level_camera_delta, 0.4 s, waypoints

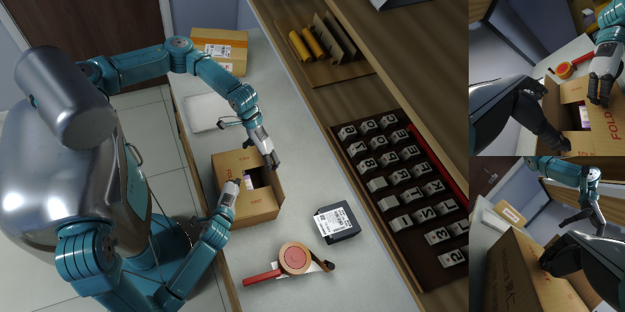R 38 1034 454, 21 81 54, 28 -58 76, 0, tips 14 47 122, 21 56 126, 4 55 125. L 118 931 517, 1 100 -2, -70 2 72, 96, tips 15 17 121, 21 -98 125, 4 -99 125. Base. Camera 1161, 4 87 49, 100 -4 0

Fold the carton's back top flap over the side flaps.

R497508499498499501513t505479506i500499499m500499500 L508483518500450504489t500490504i500506501m500505501
